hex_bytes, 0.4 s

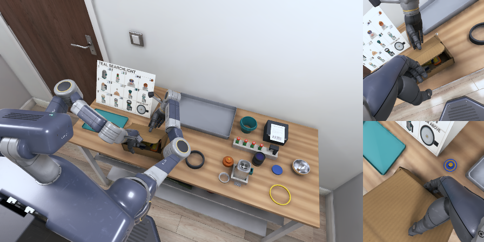R -157 1013 719, -47 60 -65, -13 68 72, 96, tips 15 -11 123, 21 106 124, 4 108 125, -13 107 121, -28 104 102. L -208 924 540, 3 98 -19, -26 -18 -95, 26, tips 15 -25 124, 21 -68 125, 4 -64 124, -13 -69 121, -27 -71 109. Base. Camera 1123, 1 80 60, 100 -1 0

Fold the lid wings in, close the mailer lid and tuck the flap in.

7F47FE8067BE8098010B48008008008008008008007EF7FF8008008008008008007E27F09E59BB803827B028008008008008008008047C8809800800800800800800800800800
